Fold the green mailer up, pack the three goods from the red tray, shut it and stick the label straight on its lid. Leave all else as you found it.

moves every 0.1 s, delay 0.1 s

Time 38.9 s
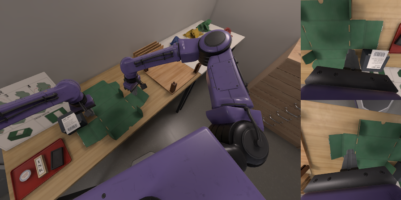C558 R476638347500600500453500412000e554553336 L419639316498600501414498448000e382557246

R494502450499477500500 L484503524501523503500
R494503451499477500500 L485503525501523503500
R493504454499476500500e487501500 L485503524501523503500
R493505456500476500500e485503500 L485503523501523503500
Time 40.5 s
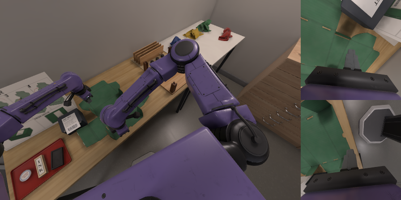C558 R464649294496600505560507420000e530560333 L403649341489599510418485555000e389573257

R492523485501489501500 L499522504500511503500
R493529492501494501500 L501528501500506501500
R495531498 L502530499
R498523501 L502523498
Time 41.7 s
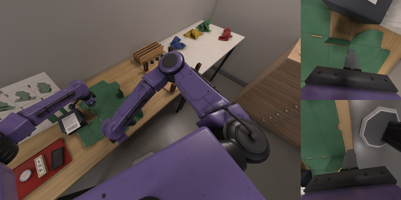C558 R459662288493600506572509432000e521569330 L402662342488599512429483568000e391579259

R475499486500503500500 L482500486500503500500e487500485
R478500494 L492501482e486499484
R483499503 L502499484e489499487
R489496509503500503500 L508496489499501499500
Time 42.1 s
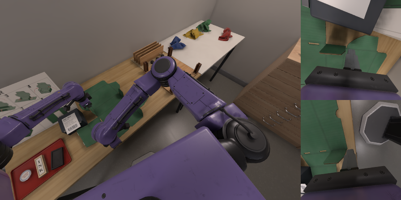C558 R451662284494600507570509429000e515571327 L397662339488599512431483570000e388580255

R492491511507500507500 L508493493497500498500
R491488511510500511500 L508491493496500496500
R488487513512500512500 L509490491495500495500
R486488516513500513500 L512489489494500494500
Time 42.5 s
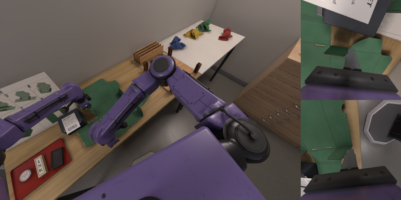C558 R447660286488598512569517430000e513569326 L398660336490599510431485571000e386578253

R485489520514500514500e500490499 L515489489493500494500
R484492523515501515500e499494499 L519491488493500494500
R484495525515501515500e499498499 L521492488494500494500
R485497524515500514500e497500498 L522495488
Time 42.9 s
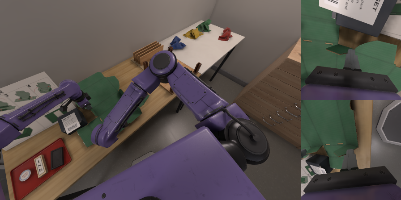C558 R443655292473592527565539434000e514565326 L403655333496600504430494571000e386576253

R486499523515500513500 L521498488497500497500
R486500521514500513500 L522500487
R487501519513500513500 L522503486
R489503517511500510500 L523504482
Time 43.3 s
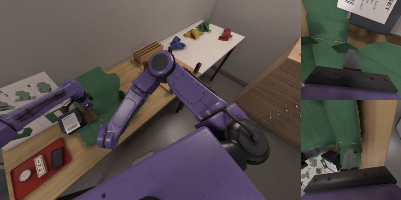C558 R438654299458581542556559442000e512564325 L409653329499600501430499571000e385574253

R490505514508500507500 L524506480e495502492
R491508513e496507498 L521507480
R493509510e499508500 L517508483
R495509507 L513507487
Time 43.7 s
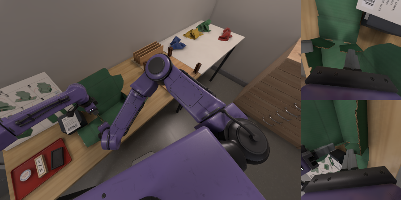C558 R434654303450571550549571449000e510567324 L417655322499600500430499571000e383575250

R498508505 L511507490499500499524
L511504490
L512503488500500500540
R502507501 L511505487499500500522
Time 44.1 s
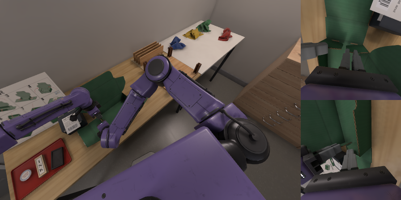C558 R432655305450570551549572450000e510568324 L421656319500600500430500571024e382575249

R501507502499500499500 L510506489
R501507501 L507506493499500499494
L504506496500500499491
L502506499
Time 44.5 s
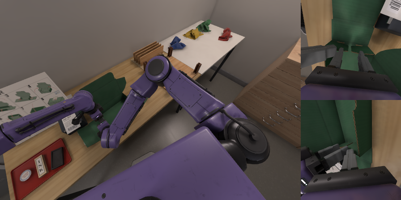C558 R432655305449570551549572450000e510568324 L425657314499600500430500571040e382574248

R503504499 L501506499
R504494499
R506484499 L500506500499500500500
R511478501496503501500
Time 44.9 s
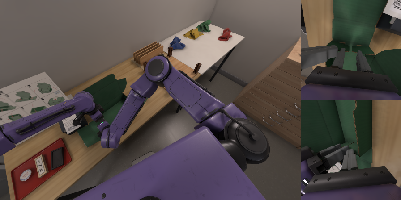C558 R432655305450570551549572450000e510568324 L426657314500600501430500571037e382574248

R515480506494507503500
R521487512491512506500e525494515
R526492518488515507500e532498518
R529494521487517508500e538500520
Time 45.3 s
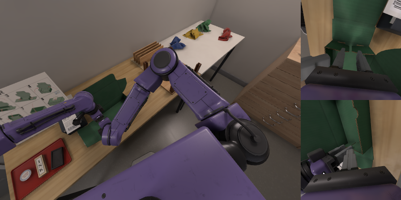C558 R437648307451571550543570443000e515562327 L426657314500600500430500571037e382574248

R530494522486518509500
R531496523486518509500
R531496526486518509500
R530498529486517509500
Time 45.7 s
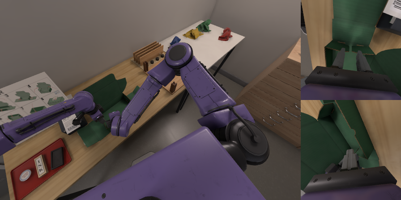C558 R448645314453574548522562425000e529562333 L426657314500600500430500571037e382574248

R528498532487517509500
R525500533487517509500e549505508
R522501533486517509500e547506505
R521503536486517509500e545508502
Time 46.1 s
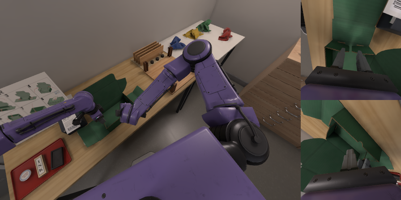C558 R458645324454577545499550413000e546562337 L426657314500600500430500571037e382574248

R521503540486517509500e544508499
R521503543486517509500
R521504545486517510500
R521504545486517510500
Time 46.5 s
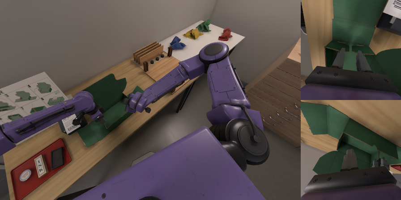C558 R465645337455579541475533409000e562565338 L426657314500600500430500571037e382574248

R521504545486517510500
R521504545486517510500
R521504545486517510500
R521504545486517509500
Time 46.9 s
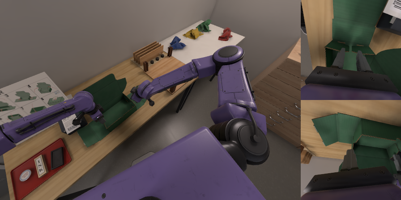C558 R472647353453580537454513412000e574566335 L426657314500600500430500571037e382574248

R521503544486517509500
R519503539486517509500
R517505534486516510500
R517510531489511509500e511509496
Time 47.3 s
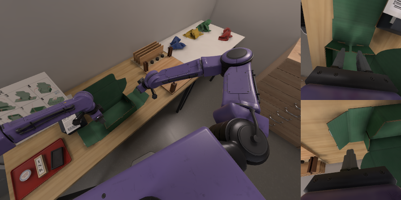C558 R480648368451581533436493423000e580567333 L426657314500600500430500571037e382574248

R519516531491506507500
R520521528493502506500
R519523523494501506500
R512517514
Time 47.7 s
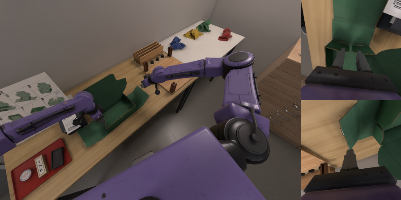C558 R486653378447580528430478432000e583570332 L426657314500600500430500571037e382574248

R506509507
hold
hold
hold
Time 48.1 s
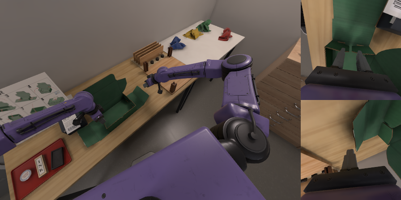C558 R489657382444579526431473433000e584572332 L426657314500600500430500571037e382574248

R497522499499499500500
R494541497499498501500
R489541492498498501500
R486522488497499503500
